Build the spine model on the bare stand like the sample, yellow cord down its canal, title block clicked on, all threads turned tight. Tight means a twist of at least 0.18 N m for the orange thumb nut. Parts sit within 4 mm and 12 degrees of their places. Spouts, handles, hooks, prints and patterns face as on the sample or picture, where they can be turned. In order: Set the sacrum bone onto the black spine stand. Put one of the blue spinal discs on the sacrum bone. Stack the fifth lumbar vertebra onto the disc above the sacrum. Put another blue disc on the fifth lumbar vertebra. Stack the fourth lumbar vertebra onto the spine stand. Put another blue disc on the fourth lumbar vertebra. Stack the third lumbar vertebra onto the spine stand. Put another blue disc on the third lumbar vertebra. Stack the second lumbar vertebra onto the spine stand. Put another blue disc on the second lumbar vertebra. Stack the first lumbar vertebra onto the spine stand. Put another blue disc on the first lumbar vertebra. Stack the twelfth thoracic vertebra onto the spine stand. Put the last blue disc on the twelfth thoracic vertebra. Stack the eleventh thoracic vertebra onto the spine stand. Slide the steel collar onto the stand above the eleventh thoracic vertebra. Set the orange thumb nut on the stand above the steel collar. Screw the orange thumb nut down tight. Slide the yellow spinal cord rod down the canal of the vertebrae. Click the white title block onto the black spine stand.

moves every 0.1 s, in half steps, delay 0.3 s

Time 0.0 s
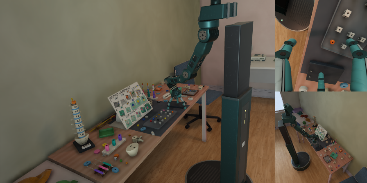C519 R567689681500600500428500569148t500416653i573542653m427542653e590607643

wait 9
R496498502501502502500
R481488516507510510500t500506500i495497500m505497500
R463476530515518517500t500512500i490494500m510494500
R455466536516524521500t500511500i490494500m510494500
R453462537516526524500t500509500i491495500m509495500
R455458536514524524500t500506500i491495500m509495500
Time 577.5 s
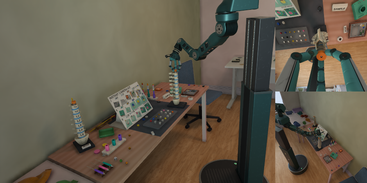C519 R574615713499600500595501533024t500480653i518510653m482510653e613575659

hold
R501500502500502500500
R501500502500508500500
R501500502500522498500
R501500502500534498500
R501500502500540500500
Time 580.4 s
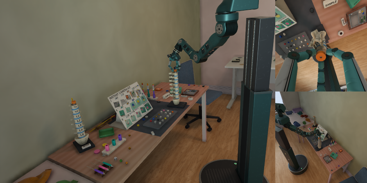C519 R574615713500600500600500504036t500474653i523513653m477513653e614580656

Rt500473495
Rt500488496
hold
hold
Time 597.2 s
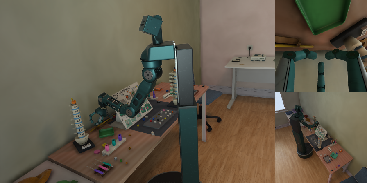C519 R392684622440575473460443428024t500480637i518510636m483510636e474649593

R496502501518466494500
R496502499518466494500
R498504500518466494500
R498504500518466494500
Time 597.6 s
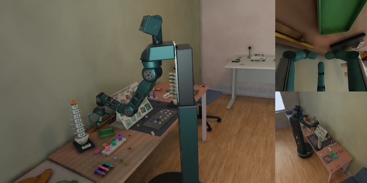C519 R391685622452583471479457412024t500480637i518510636m483510636e471647594

R498504500518466494500
R496504499516466493500
R497504497516464493500
R497504497516464493500
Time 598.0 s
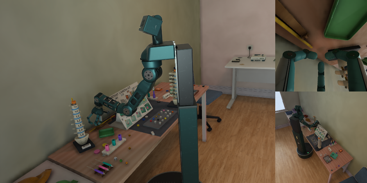C519 R391686622463588471501469405024t500480637i518510636m483510636e469646593

R498506498516464493500
R496506499516466493500
R496504499516466493500
R494504499516466493500
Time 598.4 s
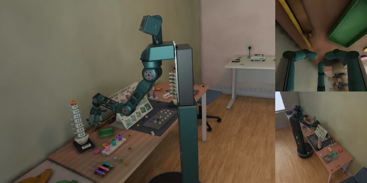C519 R391686622475593474524480405024t500480637i518510636m483510636e467644593

R494504499516464493500
R494504499516464493500
R494504499518466494500
R492504500518466494500
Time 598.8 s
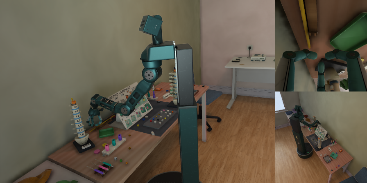C519 R390688622486597480546489412024t500480637i518510636m483510636e466643592

R492504500518464494500
R489504502518464494500
R489502502516468493500
R491500502511480496500
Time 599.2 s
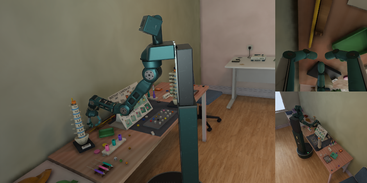C519 R389689622495599490567496426024t500480637i518510636m483510636e464643591

hold
hold
hold
hold
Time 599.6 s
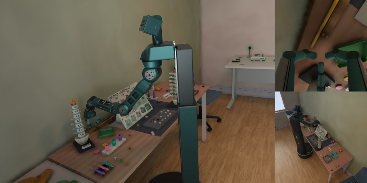C519 R387689623500600500581500442024t500480637i518510636m483510636e462642590

R498504502
R495508503
R495508505500500502500
R495508505
R493508505
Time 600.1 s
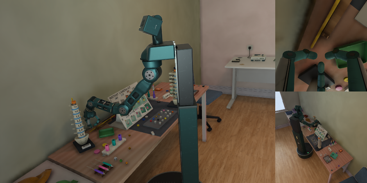C519 R387690623500600500581500442024t500480637i518510636m483510636e462642590

R493508505
R493508505
R493508505
R493508505502502502500
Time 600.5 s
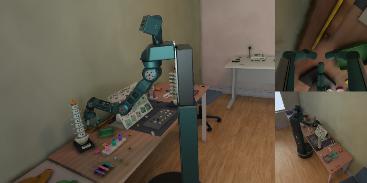C519 R386691624500600500581500442024t500480637i518510636m483510636e462641590

R493508505
R493510503
R493508503
R495510503
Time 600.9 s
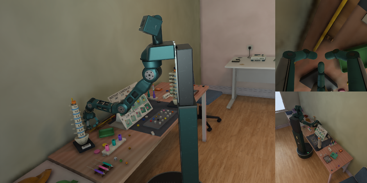C519 R384693625499600500581501441024t500480637i518510636m483510636e461640591

R495510503
R497510503
R497510503
R495512503502500500500
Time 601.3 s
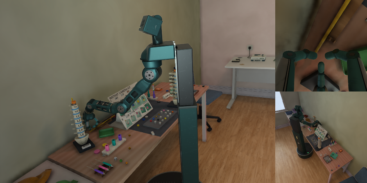C519 R383695626499600501581502441024t500480637i518510636m483510636e460639591

R496512501
R498512502
R498510502
R498510502500500502500
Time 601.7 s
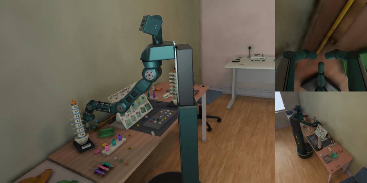C519 R382697626498600501581502441024t500480637i518510636m483510636e459638592

R498510502
R500512500
R500512500
R500512500
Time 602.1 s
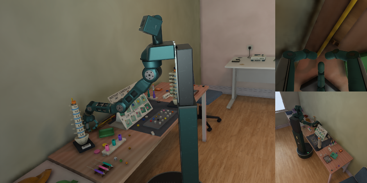C519 R381700627498600501581502441024t500480637i518510636m483510636e458637592

R500512500
R500512500
R500510500
R500506500
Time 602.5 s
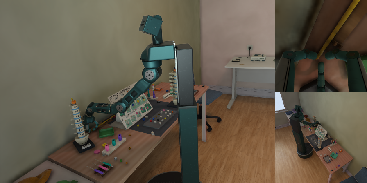C519 R381702627498600501581503441024t500480637i518510636m483510636e458637592

hold
hold
hold
R500502500
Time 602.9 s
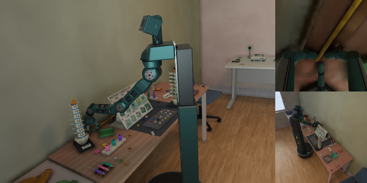C519 R381704627498600501581503441024t500480637i518510636m483510636e458637592

hold
R500502500
hold
hold
R500504500
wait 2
Rt500503500i498499501m502499501
Rt500505500i496498501m504498501
Rm504498500
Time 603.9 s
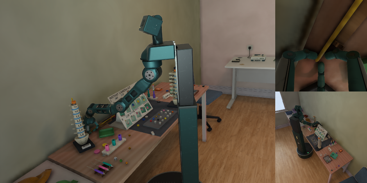C519 R381704627498600501581503441024t500480637i518510636m483510636e458637592

Rt500505500i496498500m504497500
Rt500504500i496497500m504497500
Rt500499500m504498500
Ri496497500m499500500
Ri495497499
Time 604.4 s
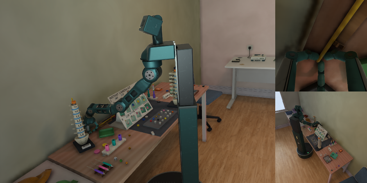C519 R381704627498600501581503441015t500485637i514508636m486508636e458637592

Ri495497500
hold
Ri496497500
Ri495497500
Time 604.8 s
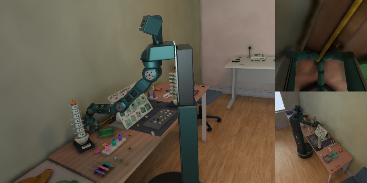C519 R381704627497600501581503441012t500483637i510506636m487507636e458637592

Rt500503498i497498498m503498498
Rt500508495i493496493m508495494
Rt500511493i489493489m512493491
Rt500512493i488493489m511494492
Rm509495493
hold
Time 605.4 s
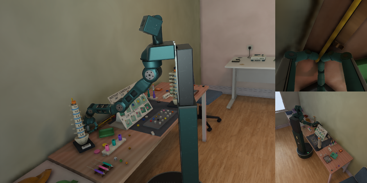C519 R381704627497600501581503441007t500483636i506504635m491505634e458637592

hold
hold
R500480498
R500456498500500498500
R501424496
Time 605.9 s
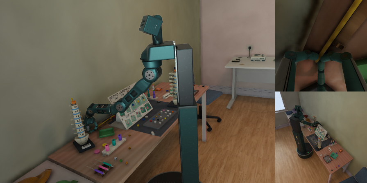C519 R381705627498600501581503441005t500483636i506503635m492505634e458637592

R508404493
R512390490
R514384491500502500500
R512382490499502504500
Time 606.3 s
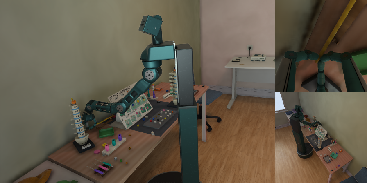C519 R382696626498600502581502441005t500483636i506503635m492505634e459638592

R510384492499504506500
R510384494498504508500
R507382495500504510500
R507382495500506510500
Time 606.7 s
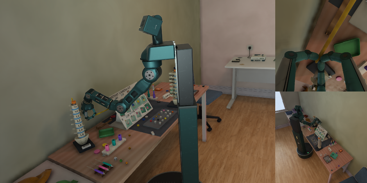C519 R384670624495600502580505440005t500483636i506503635m492505634e459638591

R508384493500506510500
R508384493500506510500
R508384493500504508500
R508384493498504510500
